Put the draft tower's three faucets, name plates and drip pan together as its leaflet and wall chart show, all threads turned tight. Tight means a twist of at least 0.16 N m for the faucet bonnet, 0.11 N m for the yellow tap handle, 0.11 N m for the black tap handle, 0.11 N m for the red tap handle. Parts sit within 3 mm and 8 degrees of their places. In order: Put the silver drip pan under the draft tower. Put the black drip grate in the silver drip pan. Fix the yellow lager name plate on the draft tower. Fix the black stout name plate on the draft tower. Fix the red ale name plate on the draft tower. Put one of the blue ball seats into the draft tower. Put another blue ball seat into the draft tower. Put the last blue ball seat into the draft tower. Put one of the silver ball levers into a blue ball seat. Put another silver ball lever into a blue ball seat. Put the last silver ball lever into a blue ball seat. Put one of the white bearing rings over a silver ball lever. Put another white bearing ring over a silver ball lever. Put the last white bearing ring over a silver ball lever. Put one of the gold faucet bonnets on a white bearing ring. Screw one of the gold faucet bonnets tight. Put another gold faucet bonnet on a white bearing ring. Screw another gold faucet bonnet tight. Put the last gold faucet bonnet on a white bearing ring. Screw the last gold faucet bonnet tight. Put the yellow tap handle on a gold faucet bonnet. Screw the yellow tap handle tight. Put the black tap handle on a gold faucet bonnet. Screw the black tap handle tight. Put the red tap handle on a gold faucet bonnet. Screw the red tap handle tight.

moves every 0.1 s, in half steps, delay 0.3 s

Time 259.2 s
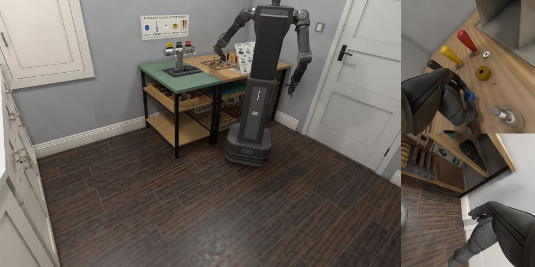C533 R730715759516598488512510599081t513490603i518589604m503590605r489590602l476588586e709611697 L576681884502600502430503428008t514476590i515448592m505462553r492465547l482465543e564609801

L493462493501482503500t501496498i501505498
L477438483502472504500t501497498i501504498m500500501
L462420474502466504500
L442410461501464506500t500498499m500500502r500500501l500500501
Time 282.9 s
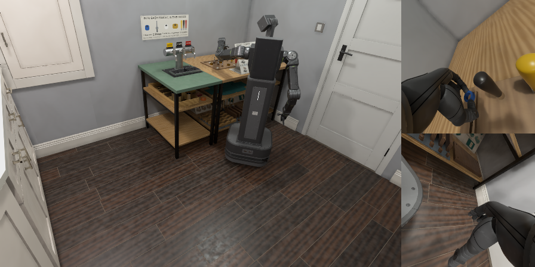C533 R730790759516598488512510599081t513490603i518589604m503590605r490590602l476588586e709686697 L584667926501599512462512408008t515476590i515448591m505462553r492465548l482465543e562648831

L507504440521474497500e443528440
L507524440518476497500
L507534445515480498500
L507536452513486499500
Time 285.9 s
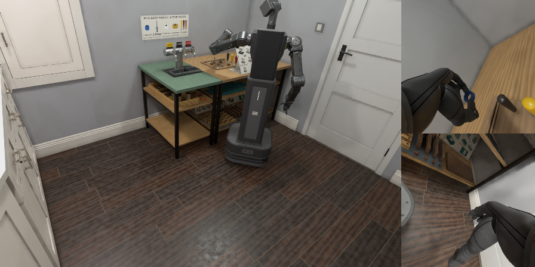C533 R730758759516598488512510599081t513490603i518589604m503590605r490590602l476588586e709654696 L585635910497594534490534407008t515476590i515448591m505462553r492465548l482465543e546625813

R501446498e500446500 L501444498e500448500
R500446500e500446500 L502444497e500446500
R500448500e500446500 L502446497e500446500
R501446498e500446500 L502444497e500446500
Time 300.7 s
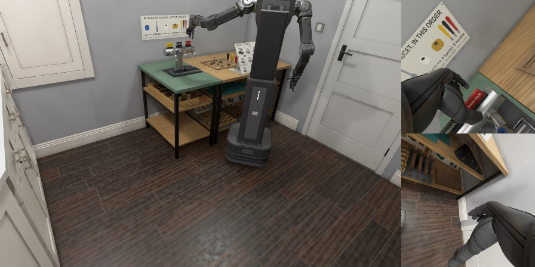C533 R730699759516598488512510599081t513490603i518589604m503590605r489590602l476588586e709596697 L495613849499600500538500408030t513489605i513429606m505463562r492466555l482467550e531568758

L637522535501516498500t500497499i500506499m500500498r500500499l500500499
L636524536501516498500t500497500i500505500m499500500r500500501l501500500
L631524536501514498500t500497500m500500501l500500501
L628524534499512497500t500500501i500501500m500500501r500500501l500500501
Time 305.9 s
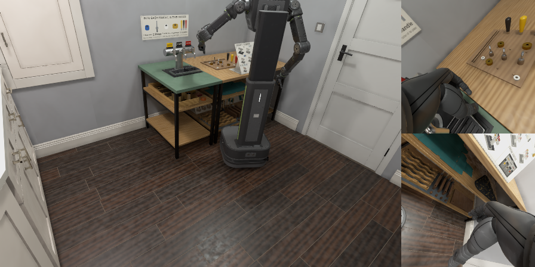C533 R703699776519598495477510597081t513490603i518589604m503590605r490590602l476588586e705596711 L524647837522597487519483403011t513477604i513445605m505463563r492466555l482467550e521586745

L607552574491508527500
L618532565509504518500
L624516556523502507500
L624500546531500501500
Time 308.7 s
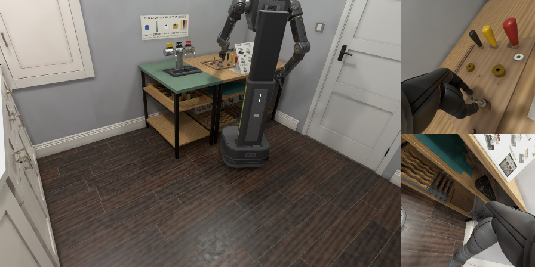C533 R704700777519598495477510597081t513490603i518589604m503590605r490590602l476588586e705596711 L574670866500600500517500402011t513477604i513445605m505463563r492466555l482467550e560601774

hold
hold
hold
hold
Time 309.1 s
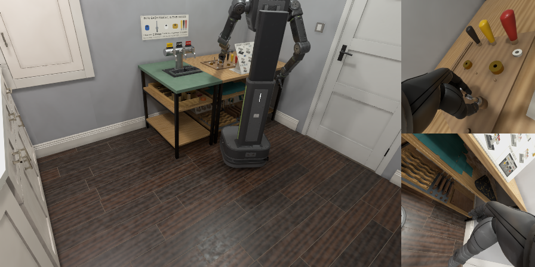C533 R704700777519598495477510597081t513490603i518589604m503590605r490590602l476588586e705596711 L574674866500600500517500402011t513477604i513445605m505463563r492466555l482467550e562601775

Lt500496500i500504500
hold
Li500504500
Lt500497500i500504500
Lt499497500i500504500
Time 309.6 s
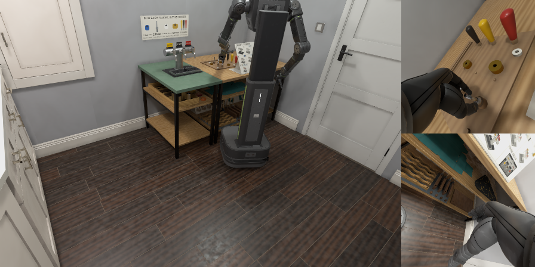C533 R704700777519598495477510597081t513490603i518589604m503590605r489590602l476588586e705596711 L574674866500600500517500402008t513476604i513446605m505463563r492466555l482467550e562601776

Li500504500
Lt500497500i501505500
Lt500497500
Lt500501500i500501499
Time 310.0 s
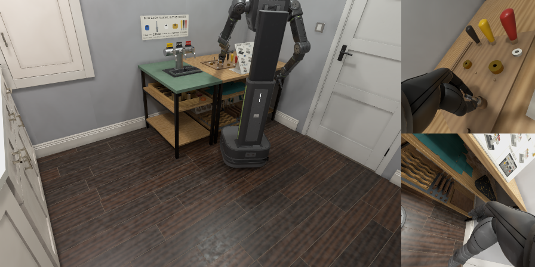C533 R704700777519598495477510597081t513490603i518589604m503590605r489590602l476588586e705596711 L574674866500600500517500402002t513472604i513451605m505463563r492466555l482467550e562601776

Lt501496499i501505498m500500499l500500499
Lt501493498i501508497m500500497r500500497l500500498
Li501507498l501500498
Li501507498m500500497l501500498
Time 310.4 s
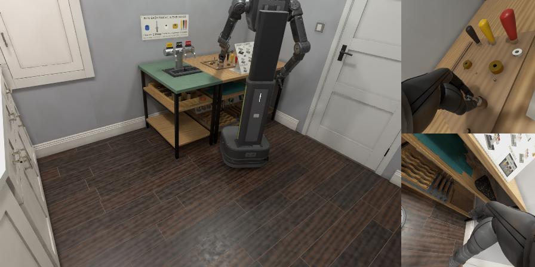C533 R704700777519598495477510597081t513490603i518589604m503590605r489590602l476588586e705596711 L574674866500600500517500402001t512472604i514453605m505463563r492466555l482467550e562601776

Lm500500497r500500498l501500498
Lr500500498l500500498
Lm500500497r500500498l500500498
hold
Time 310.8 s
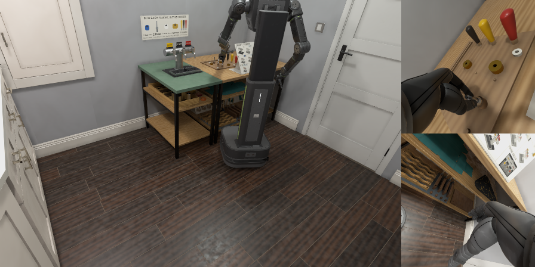C533 R704700777519598495477510597081t513490603i518589604m503590605r489590602l476588586e705596711 L574674866500600500517500402000t513470604i514454605m505463559r492466552l483467548e562601776

hold
Lm500499498r500499499l500499499
hold
L499496498
L499490498t501493498r499499499l500499499
L499482498
L500474497
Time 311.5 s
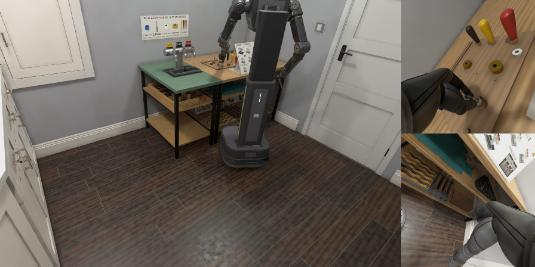C533 R704700777519598495477510597081t513490603i518589604m503590605r489590602l476588586e705596711 L574674866500600500517500402000t513471604i514454605m505462554r492466549l482466545e562601776

L502464499
L500458497
L499462498
L499476498
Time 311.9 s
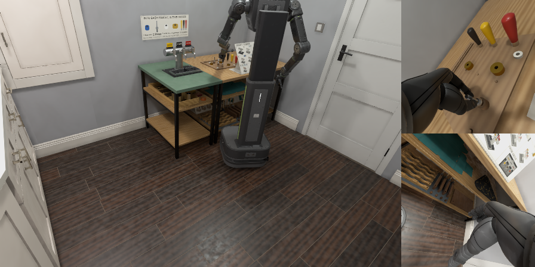C533 R704700777519598495477510597081t513490603i518589604m503590605r489590602l476588586e705596711 L574671866500600500517500402000t513470604i514454605m505462554r491465549l482465544e561601775

hold
hold
hold
L480484487
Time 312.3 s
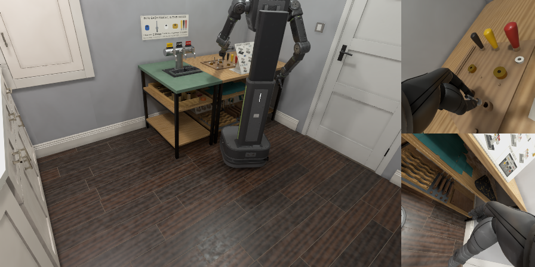C533 R704700777519598495477510597081t513490603i518589604m503590605r489590602l476588586e705596711 L574666866500600500517500402000t513470604i514454605m505462554r491465549l482465544e559601773

L456468476
L428450462e427492455
L411440453e411484447
L399432447
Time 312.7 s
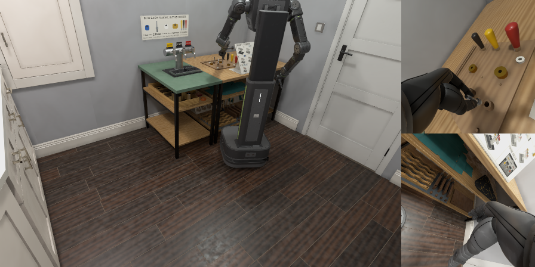C533 R704700777519598494477510597081t513490603i518589604m503590605r489590602l476588586e705596711 L571664865500600500518500402000t513470604i514454605m505462554r491465549l482465544e556601771

L393430443499500498500
L391426443
L391426443
L391428443
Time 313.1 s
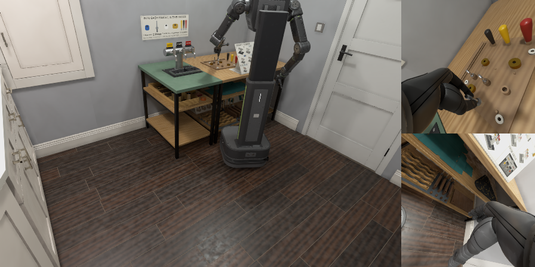C533 R704700777519598495477510597081t513490603i518589604m503590605r489590602l476588586e705596711 L555653857500600501518501402000t513470604i514454605m505462554r491465549l482465544e541598761

L391428443
L389430441
L388430442499500498500
L388430442
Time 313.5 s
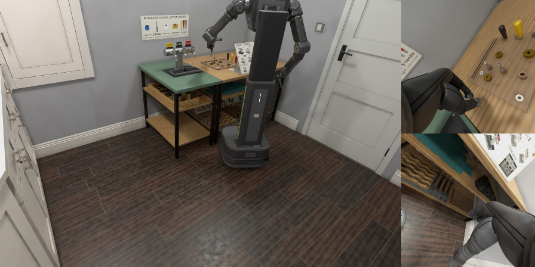C533 R704700777519598495477510597081t513490603i518589604m503590605r489590602l476588586e705596711 L539643848501600500518500402000t513470604i514454605m505462554r491465549l482465544e529592753

L388430442
L387432441
L387434441
L387434441499498498500
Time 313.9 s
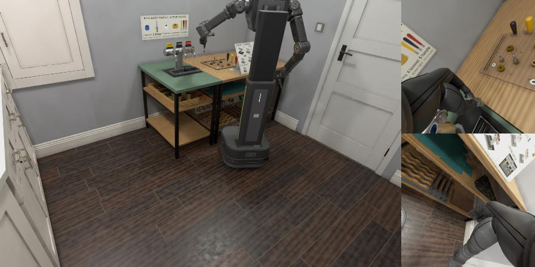C533 R703699777519598495477510597081t513490603i518589604m503590605r489590602l476588586e705596711 L519631838501600500518500402000t513470604i514454605m505462554r491465549l482465544e516579743

L389436444
L389438444
L388442442
L382450439497500500500
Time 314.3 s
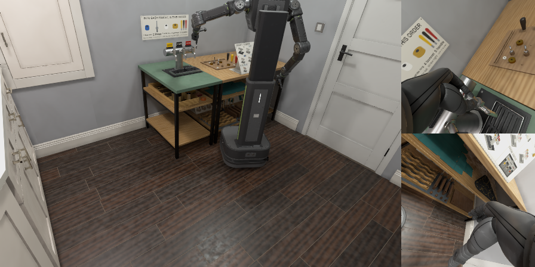C533 R703699776519598495477510597081t513490603i518589604m503590605r489590602l476588586e705596711 L500620828502600500518500402000t513470604i514454605m505462554r491465549l482465544e506559734

L377458435
L376474434
L379488434
L388502440
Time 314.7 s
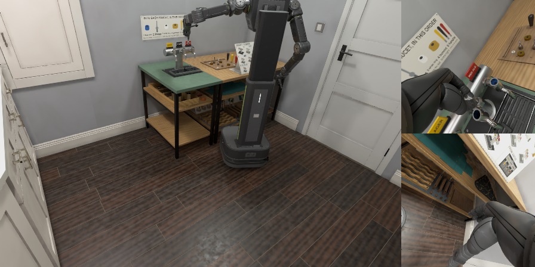C533 R703699776519598495477510597081t513490603i518589604m503590605r489590602l476588586e705596711 L478610817503600499518499402000t513470604i514454605m505462554r491465549l482465544e505553726

L401510447499498498500
L427524460
L451536472
L475542484
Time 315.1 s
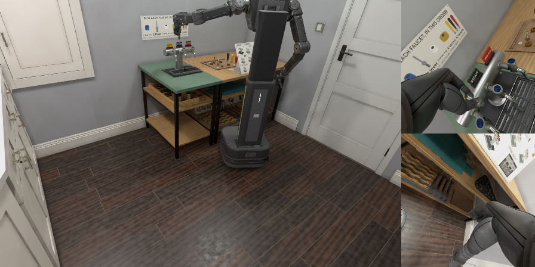C533 R703699776519598495477510597081t513490603i518589604m503590605r489590602l476588586e705596711 L460609808504600499518499402000t513470604i514454605m505462554r491465549l482465544e506555726

L491540492e501510514
L499526496
L502512499
hold
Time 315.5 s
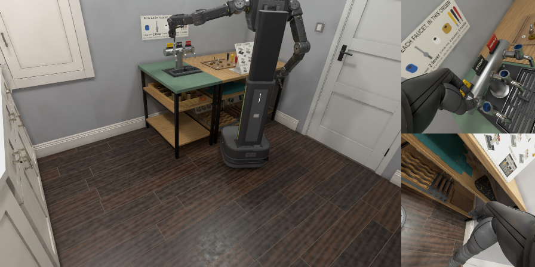C533 R703699777519598495477510597081t513490603i518589604m503590605r489590602l476588586e705596711 L452616803505600499519498402000t513470604i514454605m505462554r491465549l482465544e505557732

hold
hold
hold
hold
L504498499
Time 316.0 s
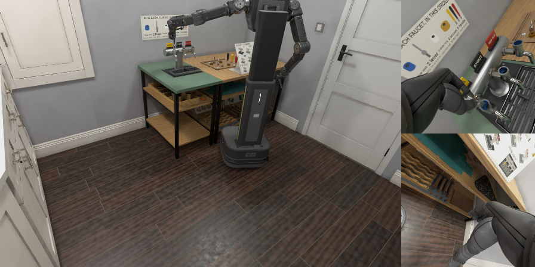C533 R703699776519598495477510597081t513490603i518589604m503590605r489590602l476588586e705596711 L452617803504600499519498402000t513470604i514454605m505462554r491465549l482465544e505557732

L506498501
hold
L504498499
hold
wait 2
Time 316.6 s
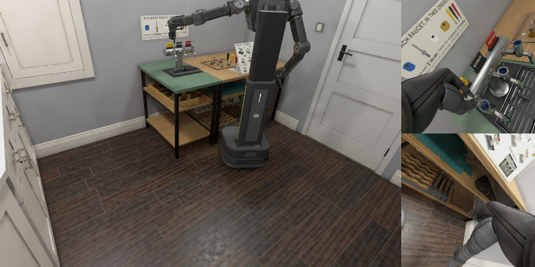C533 R703699776519598495477510597081t513490603i518589604m503590605r489590602l476588586e705596711 L452617803504600499519498402000t513470604i514454605m505462554r491465549l482465544e505557732

L501512502500502503500
L501526502501504504500
L500532500
L500530500
L502522499501502502500
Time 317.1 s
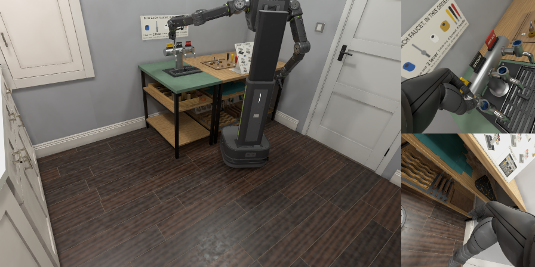C533 R703699776519598495477510597081t513490603i518589604m503590605r489590602l476588586e705596711 L452618803504600499519498402000t513470604i514454605m505462554r491465549l482465544e505557732

L502516499
L503510500
L503506500
L503506500
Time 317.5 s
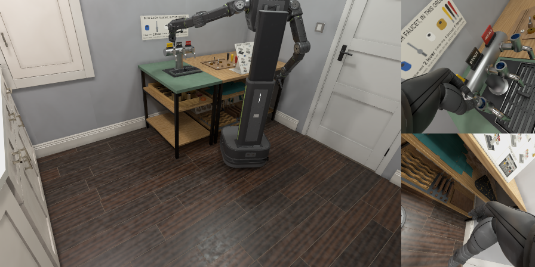C533 R703699776519598495477510597081t513490603i518589604m503590605r489590602l476588586e705596711 L452623804502600499517499401000t513470604i514454605m505462554r491465549l482465544e507561734

L502506499
hold
hold
hold
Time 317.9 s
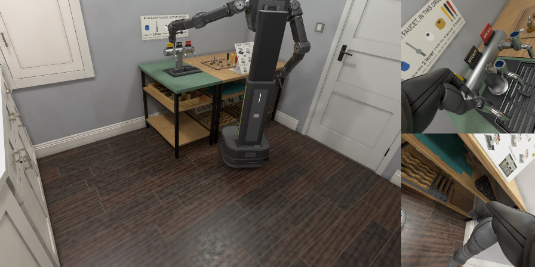C533 R703699776519598495477510597081t513490603i518589604m503590605r490590602l476588586e705596711 L452625804502600499516499401000t513470604i514454605m505462554r491465549l482465544e507562735

L504502499
L504508499500500503500
L504512499501500504500
L503512500
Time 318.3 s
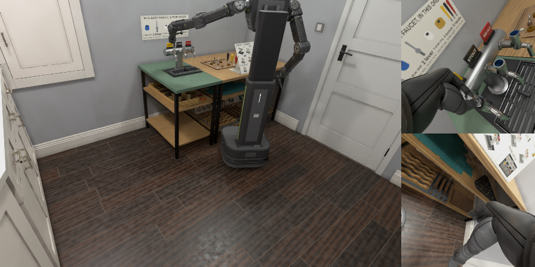C533 R703699776519598495477510597081t513490603i518589604m503590605r489590602l476588586e705596711 L452626804502600500517499401000t513470604i514454605m505462554r491465549l482465544e507563735

L502510499
L502508499
L502506499
L503504500
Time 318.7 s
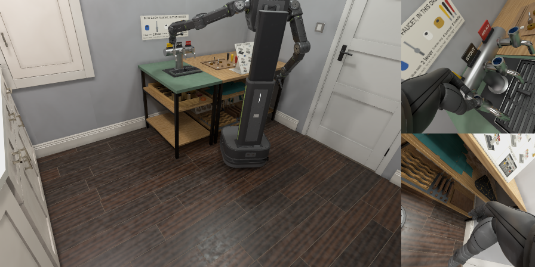C533 R703699776519598495477510597081t513490603i518589604m503590605r489590602l476588586e705596711 L452628804500600500517500401000t513470604i514454605m505462554r491465549l482465544e508563735

L503502500
hold
hold
L502500499t501494498i500504498
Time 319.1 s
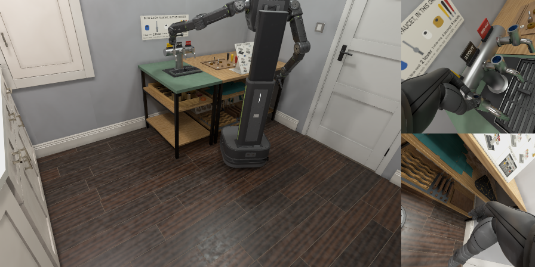C533 R703699776519598495477510597081t513490603i518589604m503590605r489590602l476588586e705596711 L452629804500600500516500401000t513470604i514454605m505462554r491465549l482465544e508565735

Lt500498500i500501500
Lt500501500i500499500
Lt500502500i500499500
Lt500502500i500498500
Lt500503500i500498500
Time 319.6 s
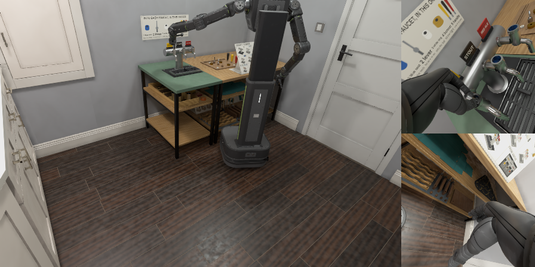C533 R703699776519598495477510597081t513490603i518589604m503590605r489590602l476588586e705596711 L452629803500600500517500401000t513470604i513453605m505462554r491465549l482465544e508565735

Lt500506500i499493500m500500501r500500501l500500501
Lt500504500i499493500m500502503r500501504
Lm500500503l501502503
Lm500502504r500500503l501502503
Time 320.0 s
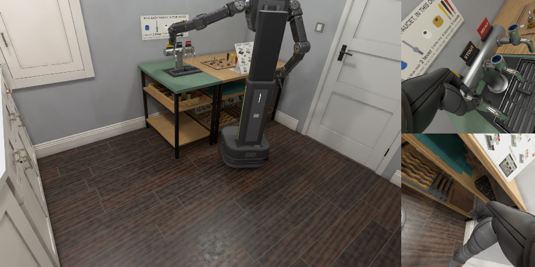C533 R703699776519598495477510597081t513490603i518589604m503590605r489590602l476588586e705596711 L452630804500600500517500401004t513474604i514451606m505462554r491465549l482465544e508565735

Lm500501503r500500503
Lm500501503r500500502
L503494500r500500502l500500502
L502480499m500500502
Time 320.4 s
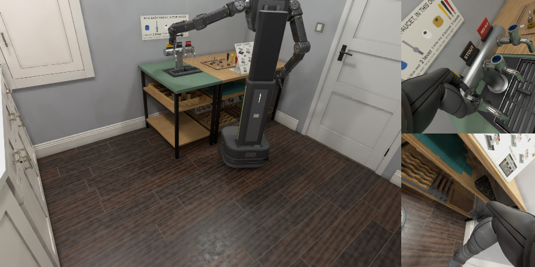C533 R703699776519598495477510597081t513490603i518589604m503590605r489590602l476588586e705596711 L452630803500600500517500401010t512477604i513445606m505463558r491466552l482467547e508565735

L502464499r500500501
L503452498m500499501l500500501
L504450499m500499501
L504462499
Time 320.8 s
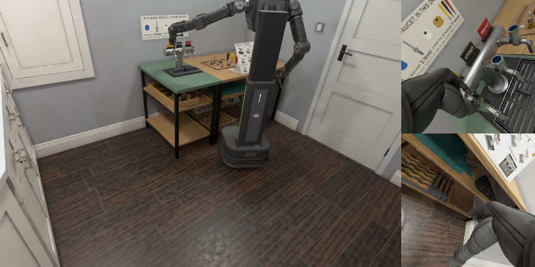C533 R703699776519598495477510597081t513490603i518589604m503590605r489590602l476588586e705596711 L452629804500600500517500401010t513477604i513444606m505464561r491466555l482467549e508564735

hold
hold
hold
hold
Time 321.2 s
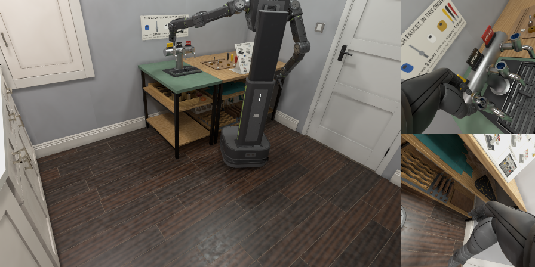C533 R703699776519598495477510597081t513490603i518589604m503590605r490590602l476588586e705596711 L452621803500600500517500401010t513477604i513444606m505464562r491466555l482467550e506560732

L520496513500494500500
L539496525500490500500e497478482
L566500543501486502500e492474483
L585506555500486500500
